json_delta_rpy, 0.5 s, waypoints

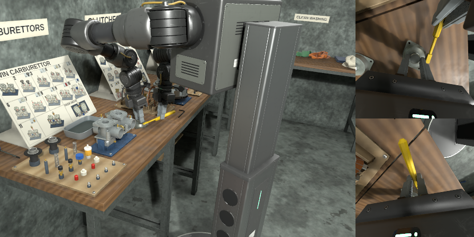R 386 -46 889, 1 11 -99, -99 12 0, 13. L 432 45 885, -3 -22 -98, -99 13 0, 27. Base. Camera -513 842 1428, 61 -68 -40, -73 -68 6

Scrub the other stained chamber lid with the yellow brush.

{"right": {"position": {"x": 3.2, "y": 19.1, "z": -3.9}, "rotation": {"roll": -0.4, "pitch": 0.0, "yaw": -0.4}, "grip": 0.00}, "left": {"position": {"x": -0.6, "y": 0.9, "z": -0.4}, "rotation": {"roll": -0.1, "pitch": 0.1, "yaw": -0.1}, "grip": 0.00}, "base": {"forward": -0.1, "left": 0.0, "turn_left": 0.0}}
